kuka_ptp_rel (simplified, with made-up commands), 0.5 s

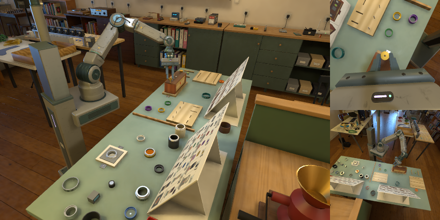R joints -17 49 -68 96 18 62 82, 459 -311 133, -32 -35 -88, -74 67 0, 23. Torso joints 489. Base. Camera -489 -1122 680, 63 56 -54, 68 -74 2

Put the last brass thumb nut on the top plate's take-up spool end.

PTP_REL {A1 -0.04, A2 0.25, A3 0.22, A4 -0.07, A5 0.15, A6 -0.07, A7 0.24}
GRIP(13.4)
